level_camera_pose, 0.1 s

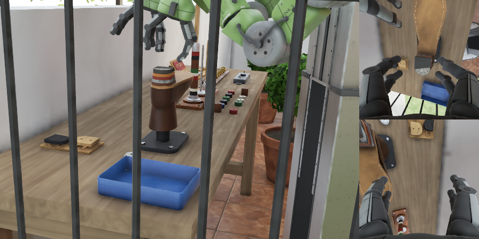R -120 122 1268, -29 96 -1, -92 -27 28, 126, tips 18 -74 147, 18 74 147, -18 74 147, -18 -74 147. L -30 134 1129, -22 96 20, 93 27 -24, 76, tips 18 46 146, 18 -46 147, -18 -46 147, -18 46 147. Base. Camera 1195, 1 28 96, 100 -4 0
R470531567471596499408473528126t500500500i500500500m500500500r500500500 L492533532478596520593527476076t500500500i500500500m500500500r500500500 B500500500

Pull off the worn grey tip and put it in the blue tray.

R471530567471596499408472528126 L493533532478595520593527476076 B499500500
